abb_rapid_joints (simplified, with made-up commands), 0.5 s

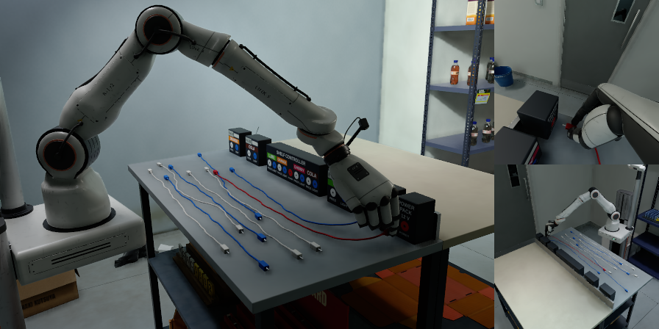R joints 36 37 92 -65 35 113, 617 -497 51, 38 -6 -92, -26 -96 -4, 0, tips 21 52 177, 23 81 179, 9 64 89, -14 61 79, -32 59 72. Torso joints 528. Base. Camera -206 -1062 492, 57 77 -28, 80 -61 -4
MoveAbsJ [36.2,36.6,92.3,-65.3,35.3,112.8], v10, fine, tool0;
g_MoveTo 0.0;
Set_thumb [21.5,52.2,177.3];
Set_index [22.7,81.0,179.2];
Set_middle [9.3,63.9,89.0];
Set_ring [-14.2,61.3,79.4];
Set_little [-31.6,59.4,72.0];
Set_torso [527.5];
Set_base [0.0,0.0,0.0];

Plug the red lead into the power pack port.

MoveAbsJ [35.2,37.9,90.0,-64.7,37.9,112.5], v30, fine, tool0;
Set_thumb [23.3,61.2,175.3];
Set_index [23.7,72.0,176.2];
Set_middle [9.3,62.9,92.2];
Set_ring [-14.2,60.3,81.4];
Set_little [-30.6,58.4,74.0];
Set_base [0.1,0.0,0.0];
